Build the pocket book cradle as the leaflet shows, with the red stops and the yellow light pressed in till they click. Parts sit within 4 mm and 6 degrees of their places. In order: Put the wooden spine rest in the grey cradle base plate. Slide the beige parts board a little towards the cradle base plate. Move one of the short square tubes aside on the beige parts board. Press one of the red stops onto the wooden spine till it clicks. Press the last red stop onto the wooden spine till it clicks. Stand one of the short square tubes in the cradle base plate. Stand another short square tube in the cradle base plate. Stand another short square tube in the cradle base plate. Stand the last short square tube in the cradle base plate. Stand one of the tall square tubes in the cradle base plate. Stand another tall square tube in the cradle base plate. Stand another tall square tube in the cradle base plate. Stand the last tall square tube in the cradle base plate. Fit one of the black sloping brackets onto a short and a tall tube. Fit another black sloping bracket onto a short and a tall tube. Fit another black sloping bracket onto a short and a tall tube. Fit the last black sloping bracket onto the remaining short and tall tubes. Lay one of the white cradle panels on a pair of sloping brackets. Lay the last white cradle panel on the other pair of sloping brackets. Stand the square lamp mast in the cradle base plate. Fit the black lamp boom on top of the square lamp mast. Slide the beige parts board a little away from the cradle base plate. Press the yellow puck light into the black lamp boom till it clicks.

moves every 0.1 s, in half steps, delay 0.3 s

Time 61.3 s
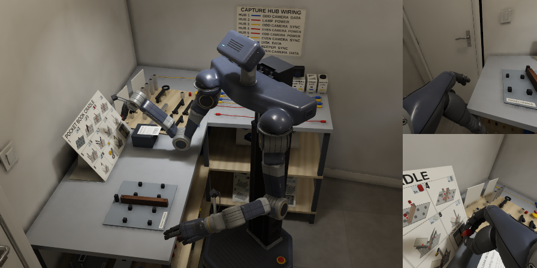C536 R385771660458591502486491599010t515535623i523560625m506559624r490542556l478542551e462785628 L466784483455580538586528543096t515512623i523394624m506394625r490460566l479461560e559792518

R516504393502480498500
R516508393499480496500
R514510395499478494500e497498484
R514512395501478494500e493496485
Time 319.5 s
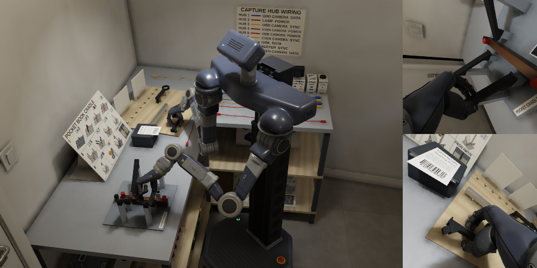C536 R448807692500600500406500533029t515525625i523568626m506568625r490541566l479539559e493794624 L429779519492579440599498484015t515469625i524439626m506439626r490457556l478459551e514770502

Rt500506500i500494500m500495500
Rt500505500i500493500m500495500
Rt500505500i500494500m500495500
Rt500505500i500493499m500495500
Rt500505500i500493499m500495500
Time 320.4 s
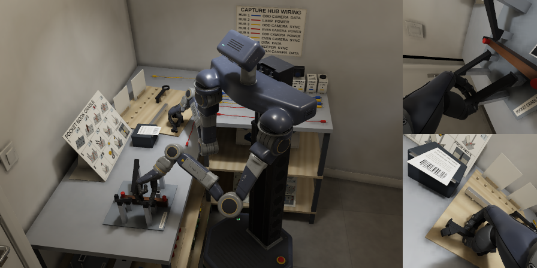C536 R448807692500600500406500533008t515534625i524556626m506558625r490541566l479539559e493794624 L429779519492579440599498484015t515469625i524439626m506439626r490457556l478459551e514770502

Rt502519495i499492498m500496497l501500497
R502498498i498491497m500494497r500500497l501500497
R502488500r500500497l501501498
R502476500t501515495i498490496l500500498
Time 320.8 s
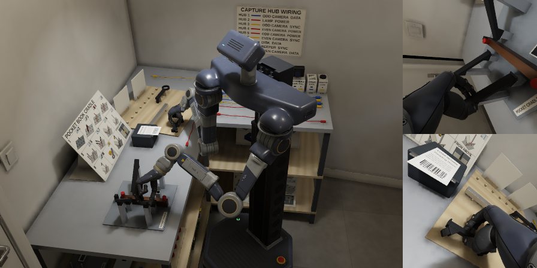C536 R448807692500600500406500533007t515535625i524556626m506557625r490541565l479540558e493794624 L429779519492579440599498484015t515469625i524439626m506439626r490457556l478459551e514770502

R502464500r500500497l500500498
R502462500
R502474500t502516495i498492497m499493497r499500497l500501498
hold
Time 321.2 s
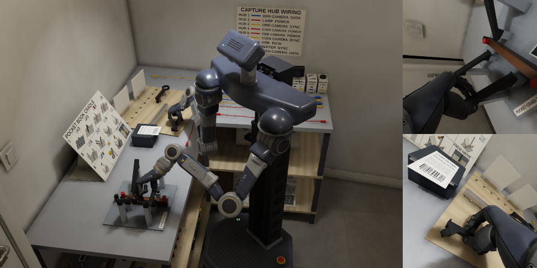C536 R448804692500600500406500533006t515535625i524556626m507557625r491541561l479540555e492794625 L429779519492579440599498484015t515469625i524439626m506439626r490457556l478459551e514770502

Rt503516495r500501497l500501498
hold
L502498500500500500500
Ri498491497r500501499l500501499
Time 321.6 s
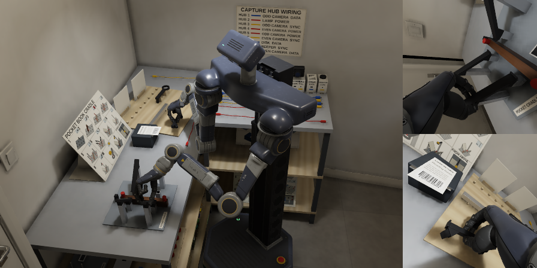C536 R448799692500600500406500533006t514535625i524555626m506558625r490540558l478541553e490793628 L429779519492579440599498484015t515469625i524439626m506439626r490457556l478459551e514770502

hold
L504500499
Ri497491496r499501499 Lt503483495i497512496m500504499
Lt501493498i499505498m500502499
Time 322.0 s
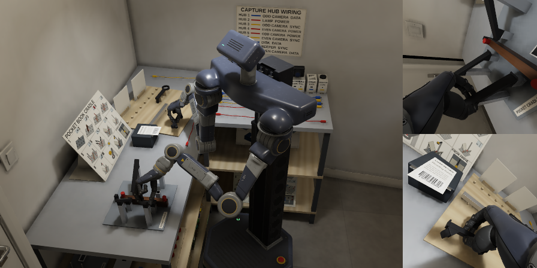C536 R448799692500600500406500533006t515535625i524555626m506557625r490542556l478541551e490793628 L429779519492579440599497484015t516469625i524439626m506439626r490457556l478459551e514770502

Lt500501500i500499500m500499500
Lt500502500i501498500m500498500
Lt500503500i500497500m500497500
Lt500503500i500496500m500496500
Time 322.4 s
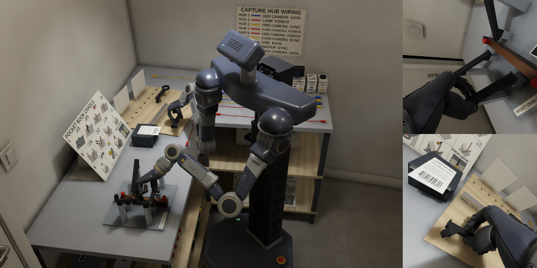C536 R448799692500600500406500533006t515535625i523556626m506557625r490543556l478542551e490793628 L429779519492579440599497484016t515470625i524439626m506438626r490457556l478459551e514770502

Lt500507500i500492500m500493500r500500503l500500502
Lt500505499i500494499m500494499r500501504l500501503
Lt500503499m500497499r500502507l501502506
Lt500500499i499499500
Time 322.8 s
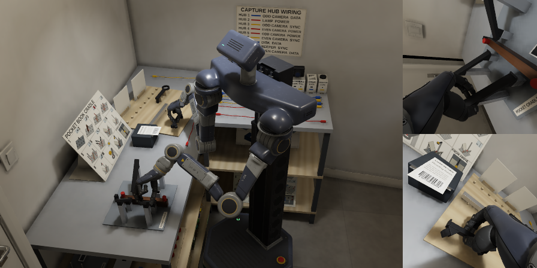C536 R448799692500600500406500533006t515535625i523556626m506557625r490543556l478542551e490793628 L429779519493579440599497484024t515473625i524435626m506434626r490457556l478459551e514770502

R502496498500498500500 L502496500r500500504l500500503
R490480482503492504500 L502480500r500500502l500500502
R474458460507484507500 L504458499502500500500t500503500i500498500m500497500r500500502l500500502
R462442442510478508500 L500444500506498499500i500497500
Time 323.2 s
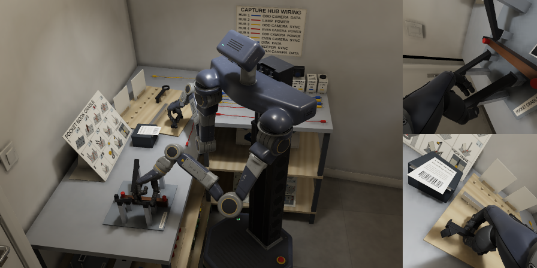C536 R448799692500600500406500533006t515535625i523556626m506557625r490543556l478542551e490793628 L429779519492579440599497484032t515477624i524430625m506430625r490459562l479461556e514770502

R458432433512474510500 L496444501514494497500m500497500r500501501l500500501
R456430431512474512500 L490456502522490496500r500501501
R456430431511474512500 L488472502527486495500
R454430431510472510500 L486480503532486496500
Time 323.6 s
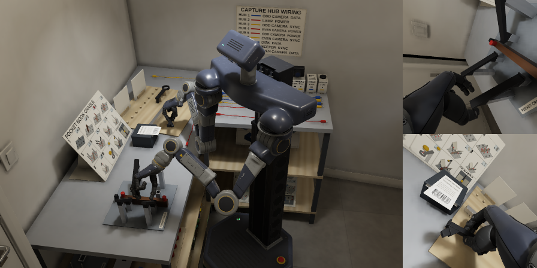C536 R441790683495600506402494521006t515535625i523556626m506557625r490543556l478542551e490793628 L429770519494581442599497485037t515479624i524427625m506428625r490459565l479461559e511767502

R456430433510472510500 L484482503532486496500
R456430433510472510500 L484482503532484496500
R456430431511474512500 L486482503534484495500
R456430431511474512500 L486484503534486495500
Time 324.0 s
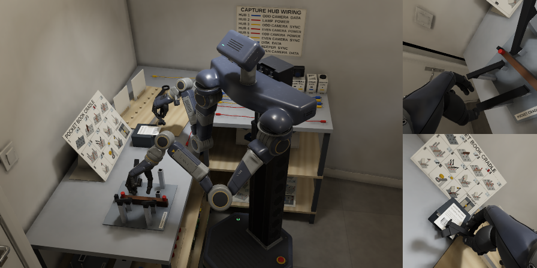C536 R430775668485598513401485499006t515535625i523556626m506557625r490543556l478542551e486792631 L426765520502592461600495494038t515480624i524427625m506427625r490460566l478461559e504761504

R456430431512472512500 L486484501531486494500
R458432431512472512500e437466535 L486484503531484494500
R460434428511472512500e444464537 L488484502532484496500
R463438426512470512500e453462540 L488484500532484496500
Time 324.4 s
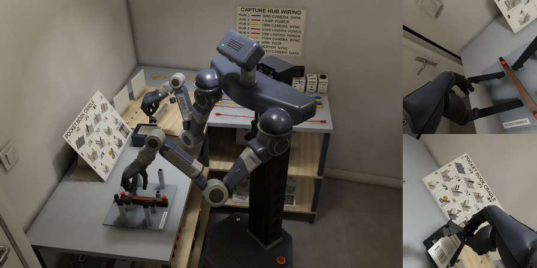C536 R419760654474595517405478478006t515535625i523556626m506557625r490543556l478542551e474789638 L422762522510598485599491504038t515480624i524427625m506427625r490460566l478461559e500757506

R467442423513468514500e462460544 L488486500532486496500
R471452422513468514500e472464546 L488486502532486496500
R475462421513468514500e480464545 L488486502532484496500
R483472422513466514500e483474526 L486486503532484496500
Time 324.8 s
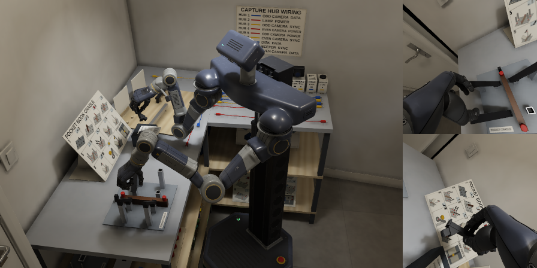C536 R409746638462590520415474455006t515535625i523556626m506557625r490543556l478542551e462781646 L419759524515598511598484513038t515480624i524427625m506427625r490460566l478461559e497753508

R489482423513466514500e480486502 L486486503532484496500
R493490420513466514500e483496485 L488488502531486494500
R497496421513468514500 L488488500531486494500
R502504424513468514500 L488488502532484496500
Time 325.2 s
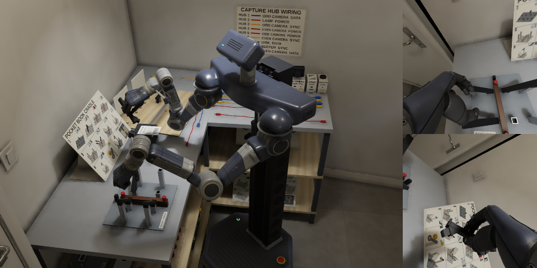C536 R403739623451585519428473436006t515535625i523556626m506557625r490543556l478542551e456772655 L416756525516593533596477518038t515480624i524427625m506427625r490460566l478461559e495750509

R508510425513468514500 L491488504532484496500
R514518424513468514500 L491488504532484496500
R516524424513468514500 L488488502534484495500
R520532425513468514500 L488488502534486495500
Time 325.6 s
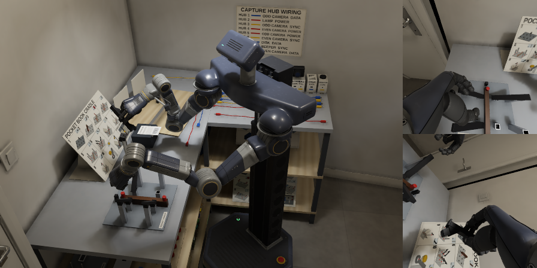C536 R401738604437577513452475416006t515535625i523556626m506557625r490543556l478542551e453772651 L412753527515580558591467523038t515480624i524427625m506427625r490460566l478461559e493748510

R524536424515468513500 L489488504531486494500
R526540424515466513500 L489490506531484494500
R526542426512466512500 L491490504532484496500
R524542426512468512500 L491490504532484496500
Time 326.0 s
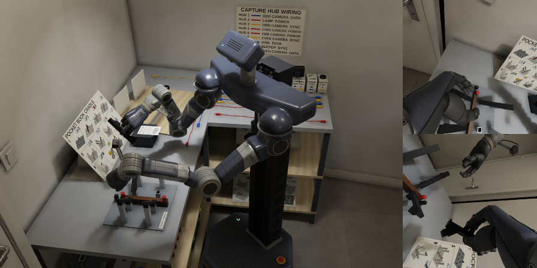C536 R404744587428569505476481405006t515535625i523556626m506557625r490543556l478542551e456777646 L409750528510562578587457523038t515480624i524427625m506427625r490460566l478461559e492747511

R524540424515468513500t504515495i499490496m500494497 L491490506532486496500
R524540426515468513500 L492500524524490495500
R525540428513468514500 L498510541512494498500
R522536437510472510500 L501508536
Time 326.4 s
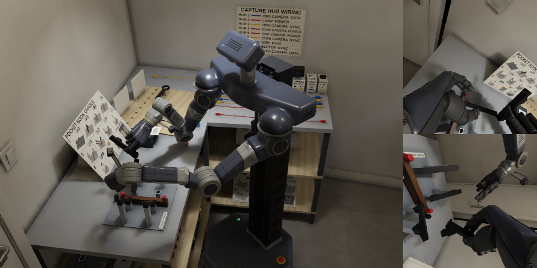C536 R408753569422562493501491400006t515535625i523556626m506557625r490543556l478542551e462782641 L406747530502541591582448522038t515480624i524427625m506427625r490460566l478461559e492748512

R519528450510478508500 L503502514502498500500
R512516469505486505500
R506506489
R504500499500498500500
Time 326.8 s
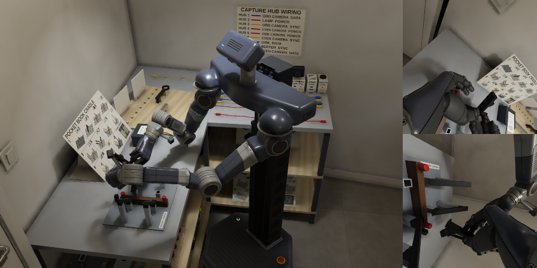C536 R412762554420557482523502403006t516535625i525555625m506557625r490543556l478542551e464784638 L404748537499534594581444520038t515480624i524427625m506427625r490460566l478461559e493752516

hold
hold
R502498500
L502502508498502500500
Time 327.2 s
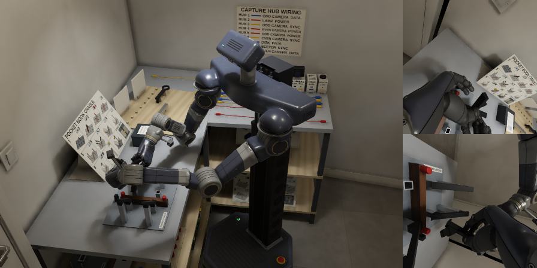C536 R413763551420556479528504404006t516535625i525555625m506557625r490543556l478542551e464784637 L404748536499533594580444520038t515480624i524427625m506427625r490460566l478461559e493752516

L499508527493502497500
L498510541493502495500
L500510541495502497500
L500510533
L503510526
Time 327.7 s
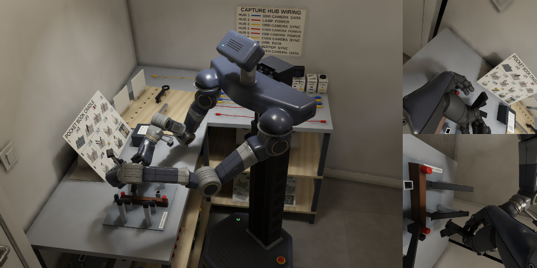C536 R413763551420556479528504404006t516535625i525555625m506557625r490543556l478542551e464784637 L404749539500535594580444521038t515480624i524427625m506427625r490460566l478461559e493752517

L504508522
hold
hold
Lt500497500i500503500m500502500
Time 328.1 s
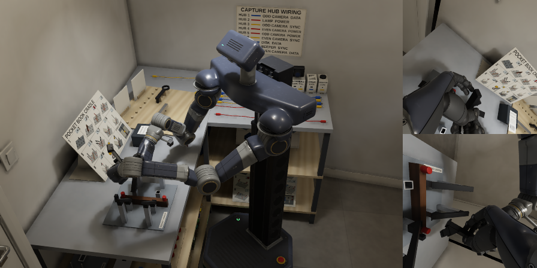C536 R413763551420556479528504404006t516535625i525555625m506557625r490543556l478542551e464784637 L404752546502537593579443521038t515480624i524427625m506427625r490460566l478461559e493754521

Lt500495500i500505500m500505500
Lt500495500i500505500
Lt500496500i500505500m500505500
Lt500496500i500505500m500505500
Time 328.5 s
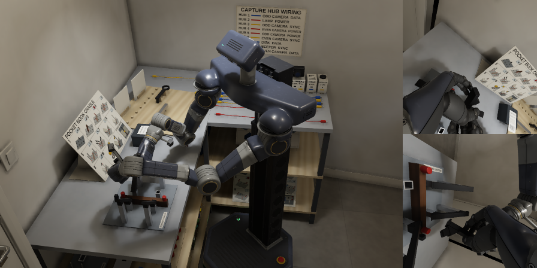C536 R413763551420556479528504404006t516535625i525555625m506557625r490543556l478542551e464784637 L404752548502537593579443521035t515478624i524428626m506428625r490460566l478461559e493754521

Lt500496500i500505500m500505500
Lt500496500i500506500m500505500
Lt500496500i500506500m500505500
Lt500496500i500506500m500505500
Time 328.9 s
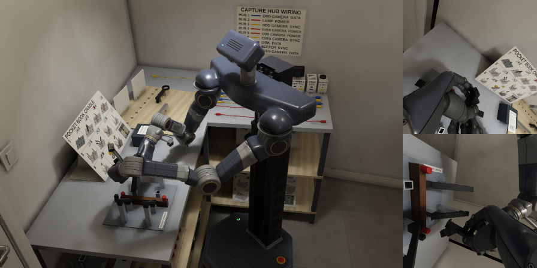C536 R413763551420556479528504404006t516535625i525555625m506557625r490543556l478542551e464784637 L404752548502537593579443521023t515473624i524435626m506434625r490460566l478461559e493754521

Lt500498499i500502499m500501499
Rt502515495i497489496m499495498 Lt501490497i499504498m500503498r500499499l501500499
Lt501483495i498507497m500506497r500500497l501500497
Lt502481494i498509497m500508497
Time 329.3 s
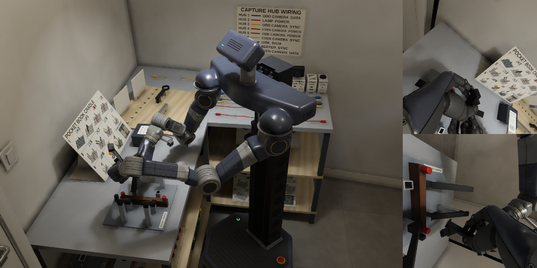C536 R413763551420556479528504404006t516535625i525555626m506557625r490543556l478542551e464784637 L404752548502537593579443521017t515471625i524439626m506439626r490460566l478461559e493754521

Li498510497m499509497r500500497
Lr500500497l500500498
Lm499509496l500500498
Lr500500497l500499498
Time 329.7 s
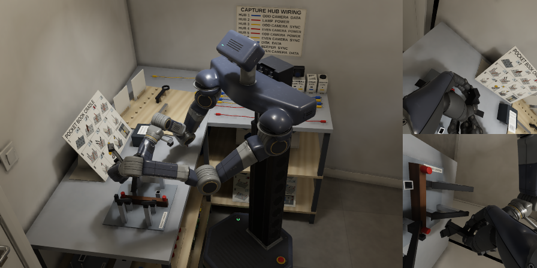C536 R413763551420556479528504404006t515535625i524555626m506557625r490543556l478542551e464784637 L404752548502537593579443521015t515469624i523439625m507439625r490460563l479461556e493754521

hold
Lr500499497l500499498
L504498501
hold
Lr499499498l500499498
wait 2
Rt501509498i498493498m500497499 Lt501482494r500498499
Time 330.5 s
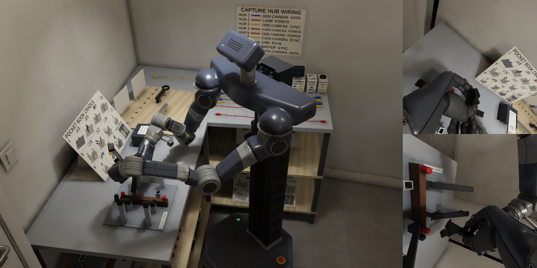C536 R413763551420556479528504404006t515535625i524555626m506557625r490543556l478542551e464784637 L404752548502537593579443521015t515469624i523439626m506439625r491459558l479459553e493755522

Rt500502500i500499500m500499500
Rt500499500i500501500m500501500
Rt500498500i500503500m500503500
Rt500497499i500504499m500504499
Rt500494499i500508499m500506499r500499501l500499501
Rt500495499m500505500r501497503l500500503
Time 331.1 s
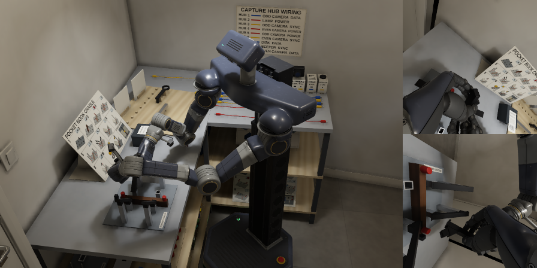C536 R413763551420556479528504404009t515533625i525556626m506558626r490543556l478542551e464784637 L404752548502537593579443521015t515469624i523439626m506439625r490457556l478458551e493755522

Rt500498500i499505500r500498506l501498505
Rl500499503
Rr500500503l501498505
R511494502r500500502
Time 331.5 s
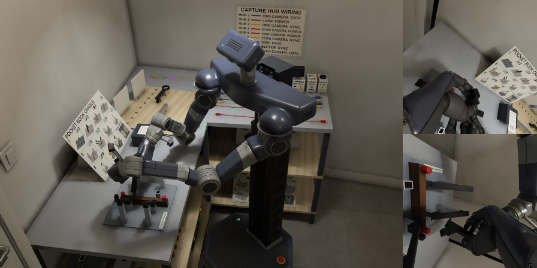C536 R413763551420556479528504404020t515528624i525563625m506564625r490541557l478541552e464784637 L404752548502537593579443521015t514469624i523439626m506439625r490457556l478458551e493755522

R526482507r500500502
R541470512500502500500r500500502l500500502
R549460523498504500500r500500502
R537462536497510496500r500500502
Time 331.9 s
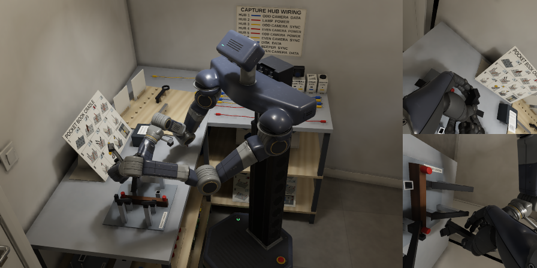C536 R413763552420556479528504404021t515528625i524565625m506565625r490540562l479539558e464784637 L404752548502537593579443521015t514469624i523439626m506439625r490457556l478458551e493755522

R496476552494522491500r500500502
R459490561491530487500
R445498566491532487500
R446498568491532487500 L507498505496504503500t503482494
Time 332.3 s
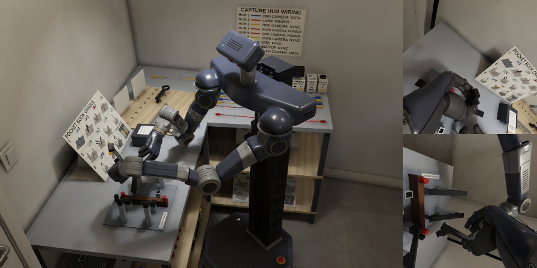C536 R422756557419556481524502403021t515528625i524565625m506565625r490540565l478539560e462784637 L404752548502537593579443521015t514469624i523439626m506439625r490457556l478458551e493755522

R450498569489532488500 L518496511487510507500
R456496570489532488500 L528496517480514512500
R463496572490532490500 L535496522476518515500
R470496575490532490500 L538496525474520515500
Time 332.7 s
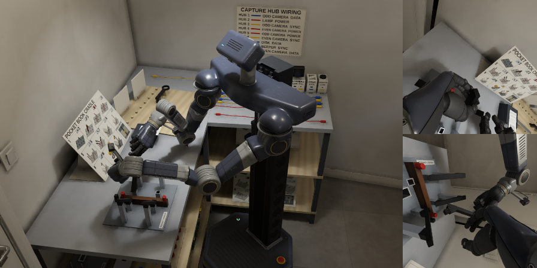C536 R411755571423563495501494400021t515528625i524565625m506565625r490540566l478539560e465784639 L404752548502538592580444521015t515469624i523439626m506439625r490457556l478458551e493755522

R476498578489532488500 L538494525472520516500
R483496579488532488500e509500517 L538496525472520516500e507510495
R489496582488532488500 L538500525472520516500
R494496585488532490500 L539504525472520516500
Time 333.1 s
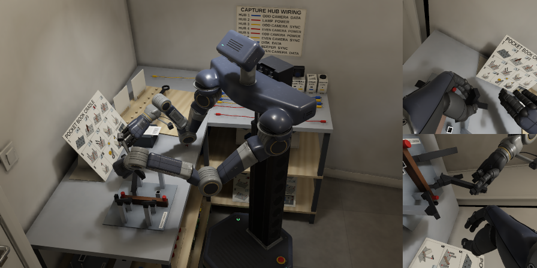C536 R403755588429570508477487404021t515528625i524565625m506565625r490540566l478539560e467785641 L411752552509554584588456519015t515469624i523439626m506439625r490457556l478458551e495758522

R496498586488532490500 L540508527474520515500
R498498584488532488500 L538512527474520515500
R502500583488532488500 L538516525472522516500
R506504582488532488500 L539520525472522516500
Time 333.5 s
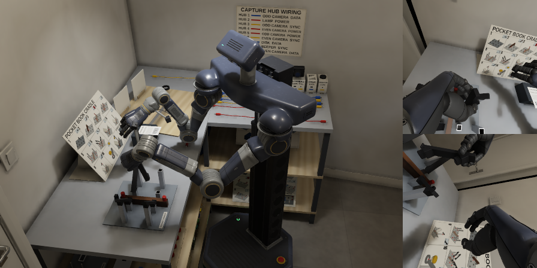C536 R400755606438577516453481414021t515528625i524565625m506565625r490540566l478539560e470785644 L419753557512571569595471514015t515469624i523439626m506439625r490457556l478458551e497761522

R513510579488530488500 L539526525472520516500
R521514577486530491500 L540528527472520516500
R527520576486532491500 L540530527474520515500
R533524573486532491500 L540532527474520515500
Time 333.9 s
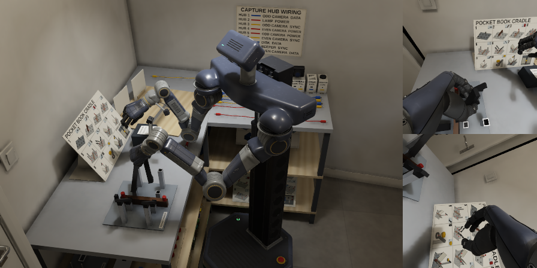C536 R400755625450584521432478430021t515528625i524565625m506565625r490540566l478539560e472785646 L427757562512585551599484503015t515469624i523439626m506439625r490457556l478458551e500765523

R540530570486532491500 L538532525474518515500
R546534569486530491500 L532536520478516512500
R548536568486530491500 L520544510487510507500
R545534563486528492500 L509544502
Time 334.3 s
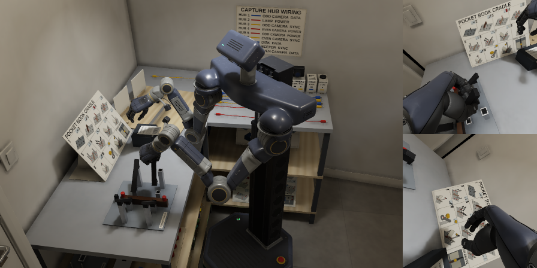C536 R406760642462590522416476450021t515528625i524565625m506565625r490540566l478539560e479788645 L435765567507595531599495490015t515469624i523439626m506439625r490457556l478458551e505771523

R539528552488524492500 L504524501
R528520537491518494500 L502506500500500500500
R514510520 Lt501483495
hold
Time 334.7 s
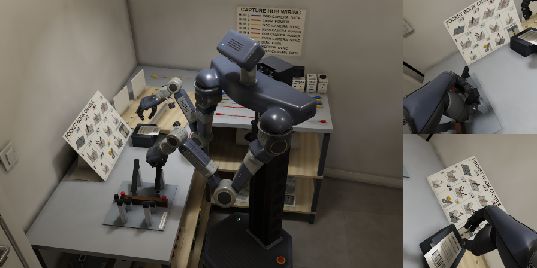C536 R416768656472594518406477473021t515528625i524565625m506565625r490540566l478539560e487791639 L439774570504598520598500483015t515469624i523439626m506439625r490457556l478458551e511777524

hold
hold
hold
R504498499
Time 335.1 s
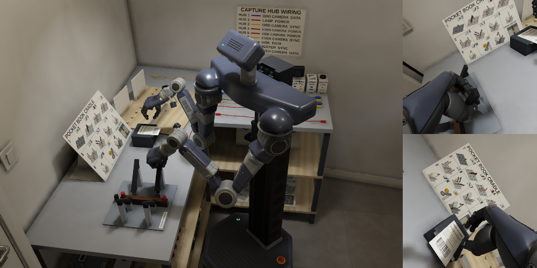C536 R420771661476596516404479481021t515528625i524565625m506565625r490540566l478539560e489792637 L439775570504598520598500483015t515469624i523439626m506439625r490457556l478458551e512777524

L502500500
L500502498500500498500
L500506498
L500506500
L502508500
L504508499
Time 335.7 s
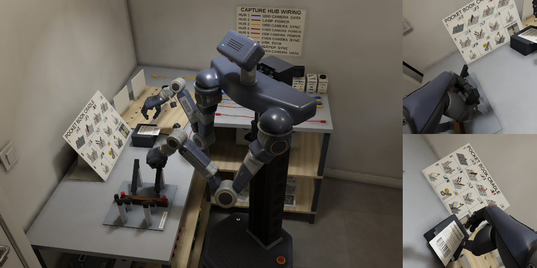C536 R420771661476596516404479481021t515528625i524565625m506565625r490540566l478539560e488792637 L439775570504598520598499483015t515469624i523439626m506439625r490457556l478458551e512777524

L504508499
L502508500
L502508500
L504508499
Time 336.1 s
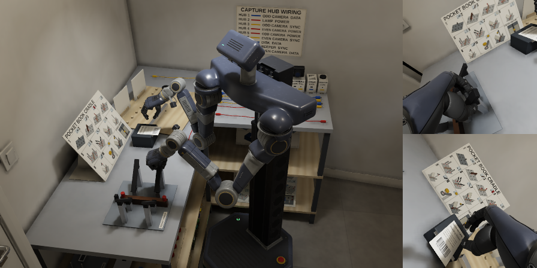C536 R420771661476596516404479481021t515528625i524565625m506565625r490540566l478539560e488792637 L438777570505598520598499483015t515469624i523439626m506439625r490457556l478458551e512778524

L504508499
L502506500
L502504500
hold
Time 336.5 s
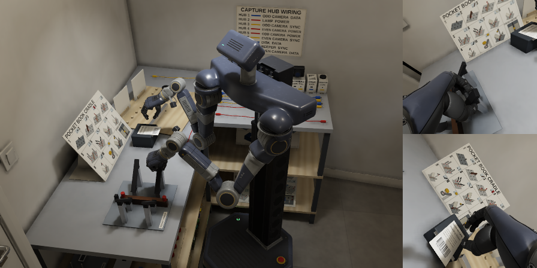C536 R420771661476596516404479481021t515528625i524565625m506565625r490540566l478539560e488792637 L438779570505598520598499483015t515469624i523439626m506439625r490457556l478458551e514779524

hold
Lt501489497i500506498m500505498
Lt500498500i500501500m500501500
Lt500501500i500499500m500499500
Lt500502500i499497500m500497500
Lt500503500i499496500m500496500
Lt500506500i500492500m500494500r500501501l500501501
Lt500505500m500494500r500501502
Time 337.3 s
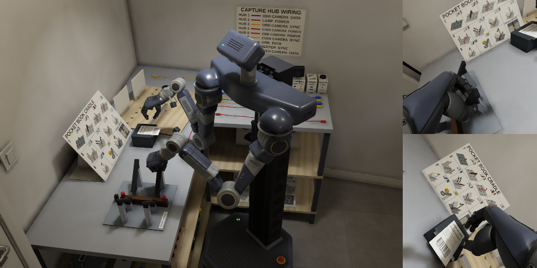C536 R420771661476596516404479481021t515528625i524565625m506565625r490540566l478539560e488792637 L438780570504598520598499483017t515471625i523439626m506438625r490457556l478458551e514779524

Lt500503500r500502506l501502505
Lr500501504l501501504
Lr500503505
L502490500r500502503l501502503
